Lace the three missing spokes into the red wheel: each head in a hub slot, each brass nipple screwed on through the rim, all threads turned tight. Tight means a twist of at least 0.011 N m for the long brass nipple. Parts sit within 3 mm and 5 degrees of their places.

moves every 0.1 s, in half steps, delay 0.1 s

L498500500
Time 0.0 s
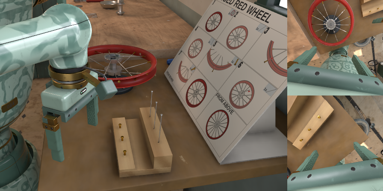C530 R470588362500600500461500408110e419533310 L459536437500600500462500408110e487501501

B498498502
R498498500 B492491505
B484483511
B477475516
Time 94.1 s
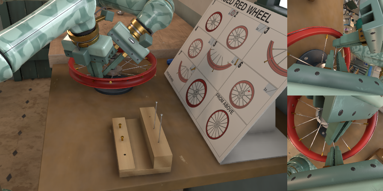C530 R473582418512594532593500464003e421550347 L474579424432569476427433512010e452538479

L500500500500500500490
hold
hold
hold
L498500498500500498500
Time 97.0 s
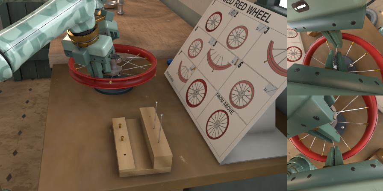C530 R473582418513594532593500464003e421550347 L477580424515584448417539539010e435548518

L486498503544476607500
L488494500542476606500
L490492500537478594500
L492492500532482577490
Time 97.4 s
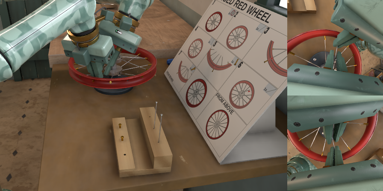C530 R473582418513594532593500464003e421550347 L475580424452583471412458524010e449540494

L494494499519488545500
hold
L498498498500500502500
L498498500500500498500
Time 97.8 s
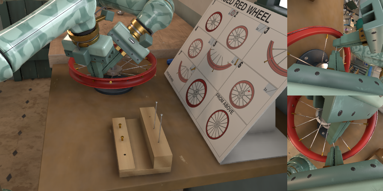C530 R473582418513594532593500464003e421550347 L474579424432569476427433512000e452537479

L500500500495502487500
L500500500491506473500
L502502498484510460500
L504502497480512453500
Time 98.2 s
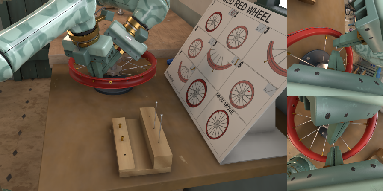C530 R473582418512594533593500464003e421550347 L474580424441577475419444517000e452537483

L504502497480512449500
L504502497481512449500
L504500497480512449500
L504500497480512449500
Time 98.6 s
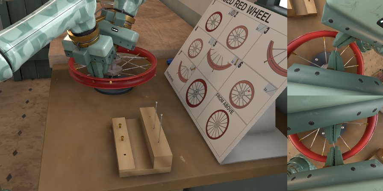C530 R473582418512594532593500464003e421550347 L475580424471590467407481531000e448539497

L504500497480512449500
L503498495480512449500
L503498495480512449500
L503498495480512449500
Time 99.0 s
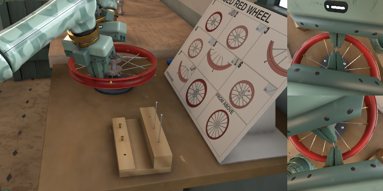C530 R473582418513594533593500464003e421550347 L476580424503589454411523539000e441543510

L503498495480512449500
L503498495480512451500
L501498496481510459500
L501498496485508468510
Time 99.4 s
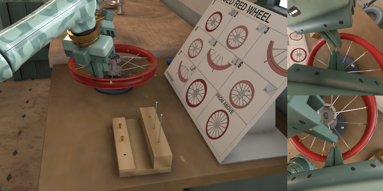C530 R473582418513594532593500464003e421550347 L477580423530575441430559540000e433548521

L499498496493504483500
hold
L500500500500500500500
L500500502503498505500
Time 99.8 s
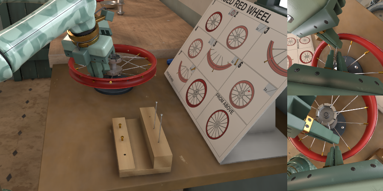C530 R473582418513594532593500464003e421550347 L477579423536568436438569538010e429550524

L498504502515492534500e529478474
L496504503528484566500
L495504503537480591500
L488502502541476604500
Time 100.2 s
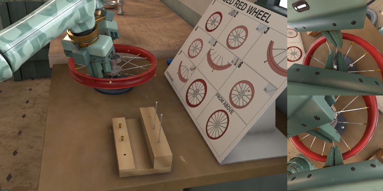C530 R473582418513594532593500464003e421550347 L477580424515584448417539540010e435547518

L486496503544476607500
L486494503542476606500
L488494500537478594500
L492492500532482577490
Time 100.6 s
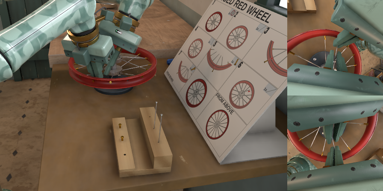C530 R473582418513594532593500464003e421550347 L475580424452583471413458523010e449539494

L496492499519488545500
hold
L498498498500500502500
L498498498500500498500
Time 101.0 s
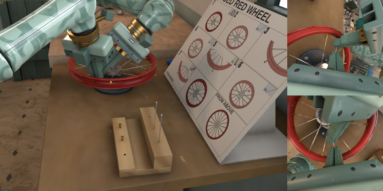C530 R473582418513594532593500464003e421550347 L474579424432569476427433512000e452537479

L500500498495502487500
L502500498489506474500
L502500498484510460500
L504502497482512451500
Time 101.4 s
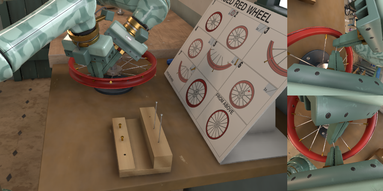C530 R473582418513594532593500464003e421550347 L474580424441576474420443517000e452537483

L504500497480512449500
L504500497480512449500
L504500497481512449500
L504500497480512449500
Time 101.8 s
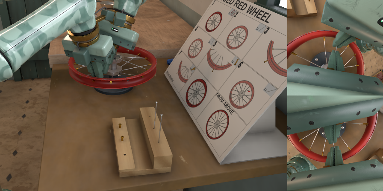C530 R473582418513594532593500464003e421550347 L475580424471590466407481531000e448539498

L503498495480512449500
L503498495480512449500
L503498495480514449500
L503498495480512449500
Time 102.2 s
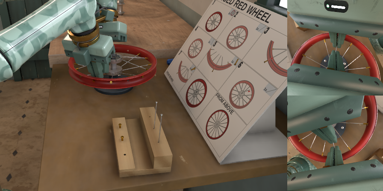C530 R473582418513594532593500464003e421550347 L476580424503589454411523539000e441543510

L503498495480512449500
L503498495480512451500
L501498496481510459500
L501498496485508468510
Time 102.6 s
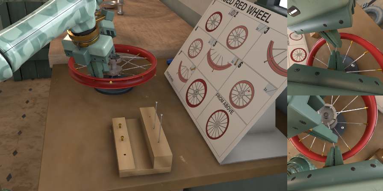C530 R473582418513594532593500464003e421550347 L477580424530575441430560540000e433548521

L499498496493504483500
hold
L500500500500500500500
hold
